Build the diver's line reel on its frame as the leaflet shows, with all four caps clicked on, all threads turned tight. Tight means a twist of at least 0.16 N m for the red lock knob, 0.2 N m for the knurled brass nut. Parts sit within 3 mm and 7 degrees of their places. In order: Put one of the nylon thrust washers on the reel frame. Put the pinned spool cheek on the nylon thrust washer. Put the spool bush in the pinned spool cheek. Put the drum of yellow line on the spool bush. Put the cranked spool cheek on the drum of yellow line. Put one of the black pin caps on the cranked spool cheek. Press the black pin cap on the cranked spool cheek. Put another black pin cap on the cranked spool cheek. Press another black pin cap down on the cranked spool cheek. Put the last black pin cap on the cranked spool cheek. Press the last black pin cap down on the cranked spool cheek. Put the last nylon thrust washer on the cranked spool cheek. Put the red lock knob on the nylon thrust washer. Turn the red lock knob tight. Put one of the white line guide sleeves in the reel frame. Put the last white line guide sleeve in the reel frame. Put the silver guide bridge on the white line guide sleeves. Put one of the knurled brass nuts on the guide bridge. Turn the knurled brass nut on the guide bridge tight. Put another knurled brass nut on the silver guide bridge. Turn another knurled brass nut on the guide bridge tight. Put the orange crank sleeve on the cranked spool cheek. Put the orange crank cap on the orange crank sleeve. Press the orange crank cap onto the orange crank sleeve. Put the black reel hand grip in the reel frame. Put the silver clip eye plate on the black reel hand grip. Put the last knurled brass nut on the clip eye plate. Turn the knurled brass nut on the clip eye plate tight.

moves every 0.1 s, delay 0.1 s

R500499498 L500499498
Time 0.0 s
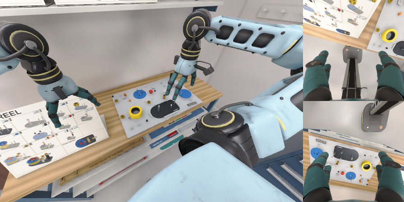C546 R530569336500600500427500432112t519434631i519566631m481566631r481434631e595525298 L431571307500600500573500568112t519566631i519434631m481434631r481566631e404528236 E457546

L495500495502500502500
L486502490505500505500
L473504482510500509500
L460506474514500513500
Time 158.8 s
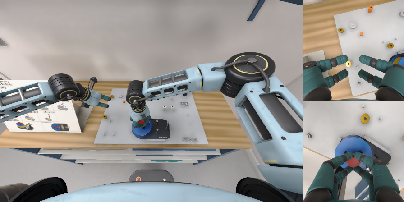C551 R485619310500600499595500530001t519492629i519509630m481508630r481491630e558541303 L432608334511590542597500474020t519518609i519482609m481481609r481519609e373549256 E500552

R500499499501572499500r500507497
R501499499501572499500t500503499i500495498m500494497r500506498
R501499499501572500500t500502499i500496498m500495498r500504498
R501499499500572500500t500501499i500497498m500496498r500503498e497491499
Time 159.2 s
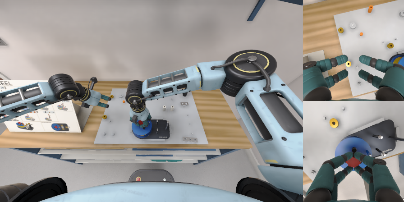C551 R485619310501600500583499444001t519492630i519509630m481508630r481491630e557539303 L432608334511590542597500474020t519518609i519482609m481481609r481519609e373549256 E500552

R501499499500572500500i500498499m500497499r500502499
R501499499500572500500i500497499r500503499
R501499499501573500500t499504499i500493498m500493497r500507498
R501499499500573500500t499505498i500491496m500490495r500509496
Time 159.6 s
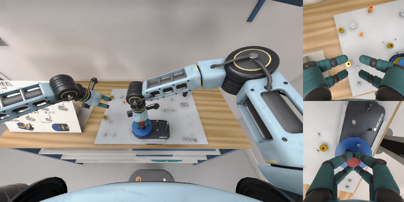C551 R485620310500600500520500402002t519491630i519510630m481509630r481490630e556538302 L432609334511590542597500474020t519518609i519482609m481481609r481519609e373549256 E500552

R501499499500572499500i500492496m500491496r500508496
R501499499500572500500t500499499i500498498m500498498r500502498
R501499499500563500500t500493501i500506501m500507501r500494501
R501499499500540500500t500490502i500510502m500510502r500490502
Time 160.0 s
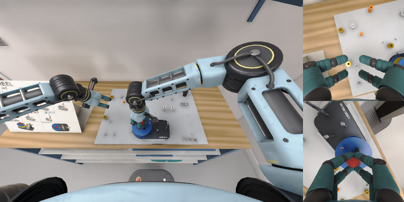C551 R485620310500600500436500423001t519491629i519509630m481508630r481491629e555535302 L432609334511590542597500474020t519518609i519482609m481481609r481519609e373549256 E500552

R501498499500518500500t499490502i500511502m500511502r500490502
Rr500492501
Rt500498500i500503500m500503500r500497500
R501500499
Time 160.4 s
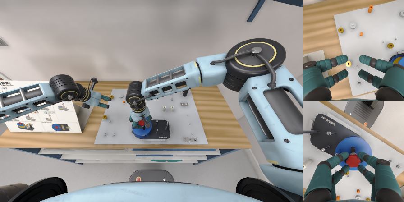C551 R485620310500600500413500451023t518480631i519519631m481519631r481481631e554534301 L432609334511590542597500474020t519518609i519482609m481481609r481519609e373549256 E500552

hold
hold
R501500499
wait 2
R501500499500475500500
R501500499500450500500
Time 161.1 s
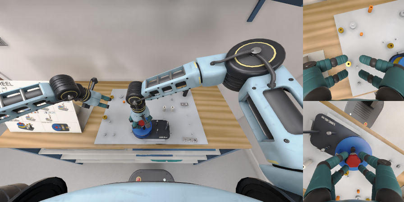C551 R485620310500600500414500450022t519481631i519519631m481519631r481480631e554534301 L432609334511590542597500474020t519518609i519482609m481481609r481519609e373549256 E500552

R501500499500433500500
R501499499500429500500
R501499499500428500500e502506501
R501499499500428501500
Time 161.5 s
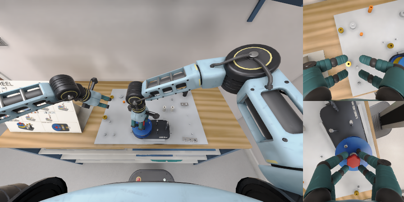C551 R485620310501600500476500403022t519481631i519519631m481519631r481480631e555537302 L432609334511590542597500474020t519518609i519482609m481481609r481519609e373549256 E500552

R501500499500428500500
R501500499500428500500
R501500499500428500500
R501499499500428501500
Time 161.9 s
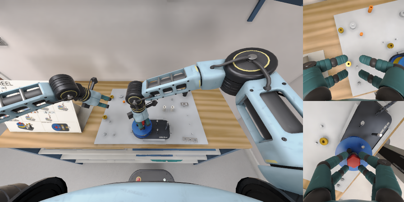C551 R485620310501600500560499420022t519481631i519519631m481519631r481480631e556539302 L432608334511590542597500474020t519518609i519482609m481481609r481519609e373549256 E500552

R501499499500428501500
R501499499500428501500
R501500499500428500500e499504501
R501500499500428500500
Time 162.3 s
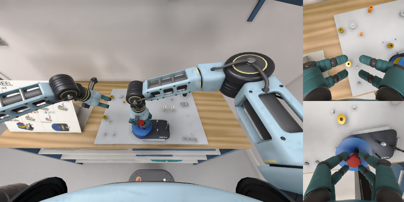C551 R485620310500600500600500508022t519481631i519519631m481519631r481480631e557542303 L432608334511590542597500474020t519518609i519482609m481481609r481519609e373549256 E500552

R501500499500428500500
R501500499500428501500
R501499499500428501500
R501499499500428500500
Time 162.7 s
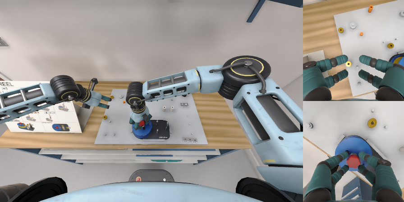C551 R485621310500600500565500576022t519481631i519519631m481519631r481480631e558544303 L432609334511590542597500474020t519518609i519482609m481481609r481519609e374550256 E500552

R502500499500428500500
R501500499500427500500t500505500i500495500m500495500r500504500
R501499499499428500500
R501499499499432500500t500505500i500495500m500495500r500504500
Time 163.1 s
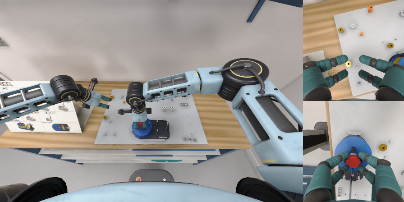C551 R485621310500600500470500595016t519484631i519516631m481516631r481483631e558546303 L432609334511590542597500474020t519518609i519482609m481481609r481519609e373550256 E500552

R501499499500453500500t500505500i500495500m500495500r500504500
R501500499500480500500t499500500m500500499r500504500
R501500499500518500500t500501499i500497499m500498499r500503499e498498500
R501500499500547500500t500505498i500491497m500492497r500509497
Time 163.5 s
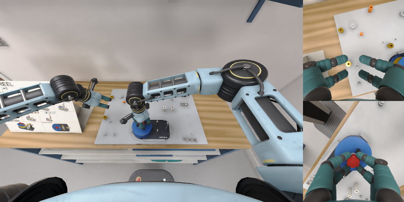C551 R485621310501600500441501581011t519486631i519514631m481514631r481485631e558546303 L432609334511590542597500474020t519518609i519482609m481481609r481519609e373550256 E500552

R501500499500565500500t500510496i500486494m500485494r500514494
R501500499501571500500t500511495i500485493m500483493r500515493
R501499499501572500500t500510496e500494499
R501499499501572500500
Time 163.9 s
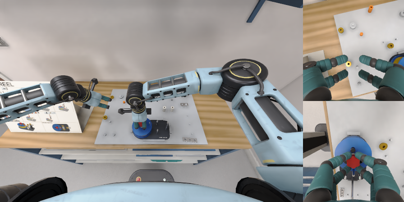C551 R485621310501600500509500600004t519490629i519510630m481513631r481487630e558546303 L432610334511590542597500474020t519518609i519482609m481481609r481519609e374550256 E500552

R501499498500572500500t499505498r500514494
R501499498500573500500
R500499498501573500500
R500499498501572500500
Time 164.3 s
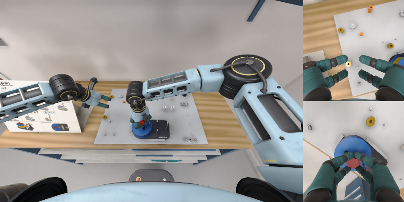C551 R485620310501600499583500555000t519493628i519509630m481512631r481487630e557543303 L432608334511590542597500474020t519518609i519482609m481481609r481519609e373549256 E500552

R500499498501572500500e497492499
R500499499501572500500
R499499499501572500500
R499499499501572500500
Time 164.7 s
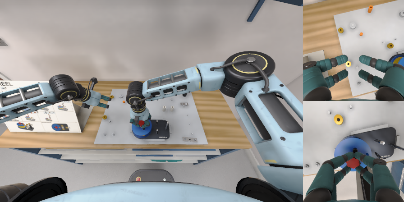C551 R485620310501600499595499470000t519493628i519509630m481512631r481487630e557541303 L432608334511590542597500474020t519518609i519482609m481481609r481519609e373549256 E500552

R499499499501572500500
R499499500500572500500
R499499500500572500500
R499499500501572500500
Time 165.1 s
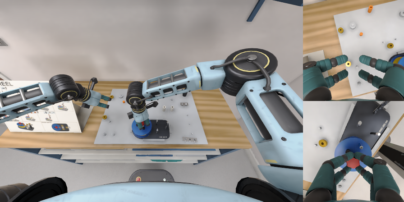C551 R485620310500600499526499403000t519493628i519509630m481512631r481487630e556539303 L432608334511590542597500474020t519518609i519482609m481481609r481519609e373549256 E500552

R499499500501572499500
R500499500500572499500m500485493e494490498
R500499501500573499500t499500500i500493497m500490496r500509497
R500499501500569500500t500493502i500503500m500499499r500501499
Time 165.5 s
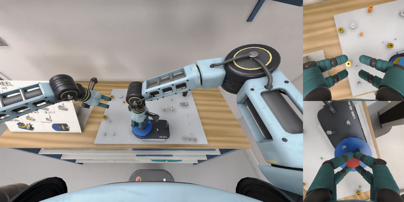C551 R485621310500600499451500413000t519493628i519509630m481512630r481487630e555537302 L432609334511590542597500474020t519518609i519482609m481481609r481519609e373550256 E500552

R501499500501548500500t500489503i500509502m500506501r500495501
Rt499489502i500510501m500507500r500494501
Rt499490501i500509501m500507500r500493501
Rt499496500i500504500m500504500r500496500
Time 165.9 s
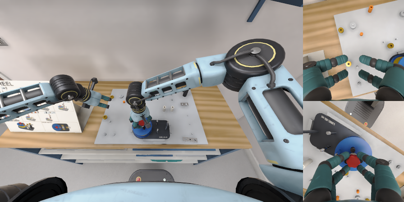C551 R485621310500600500413500451021t518481631i519518631m481518631r481482631e554534301 L432609334511590542597500474020t519518609i519482609m481481609r481519609e374549256 E500552

R501499499500500500500t500499500m500501500r500499500
R501499499500496500500t500501500
R501499499500475500500
R501500499499452500500t500501500
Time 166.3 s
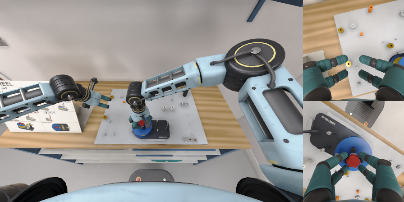C551 R485620310500600500415500448023t518480631i519519631m481519631r481481631e554534301 L432609334511590542597500474020t519518609i519482609m481481609r481519609e373549256 E500552

R501500499499435500500
R501500499500429500500
R501500499500428501500
R501499499500428501500
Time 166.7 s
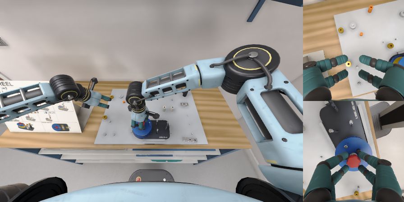C551 R485621310501600499476500403022t518481631i519519631m481519631r481481631e555537302 L432609334511590542597500474020t519518609i519482609m481481609r481519609e373549256 E500552

R501499499500428500500
R501499499500428500500
R501500499500428500500
R501500499500428501500e500505501
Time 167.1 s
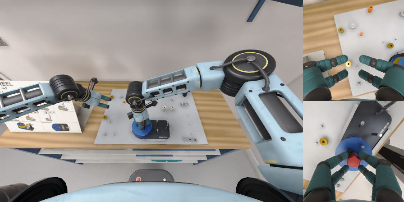C551 R485620310501600499560499420022t518481631i519519631m481519631r481481631e556540303 L432609334511590542597500474020t519518609i519482609m481481609r481519609e373549256 E500552

R501500499500428501500
R501499499500428501500
R501500498500428501500
R501500499500428500500
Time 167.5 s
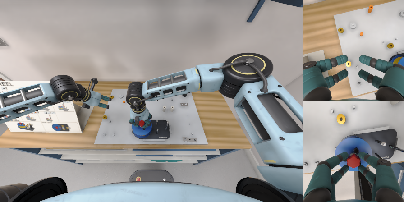C551 R485621310500600500600500497022t518481631i519519631m481519631r481481631e557542303 L432609334511590542597500474020t519518609i519482609m481481609r481519609e373550256 E500552

R501500499500428500500
R501499499500428500500
R501499499499428501500
R501499499499428501500
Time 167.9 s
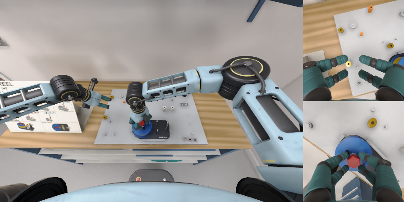C551 R485621310501600500556500583022t518481631i519519631m481519631r481481631e558544303 L432609334511590542597500474020t519518609i519482609m481481609r481519609e374550256 E500552

R501500499500428501500
R501500499500428501500t500505500i500496500m500496500r500504500
R501500499500428500500
R501499499500432500500t500505500i500496500r500504500e498501500
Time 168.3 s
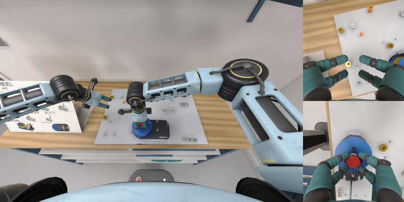C551 R485621310500600500481500598019t518483631i519518631m481518631r481482631e558546303 L432609334511590542597500474020t519518609i519482609m481481609r481519609e373550256 E500552

R501499499500452500500t500505500i500496500m500496500r500504500
R501499499500480500500i500496500m500496500r500499500
R501499499500518500500i500496500
R501500499500548500500t500502499i500497499m500497499r500505499
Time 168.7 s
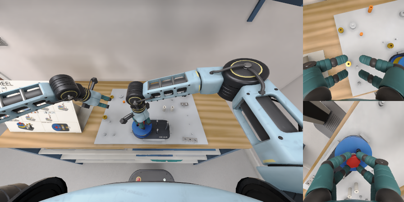C551 R485620310500600500437500577009t518488631i519513631m481513631r481484631e558545303 L432608334511590542597500474020t519518609i519482609m481481609r481519609e373549256 E500552

R501500499500565500500t500506497i500492496m500492496r500512496
R501500499500571500500t500510495i500487493m500486493r500517493
R501499499501572500500i500487494e498493499
R501499499501572500500t500508497m500487495r500512495
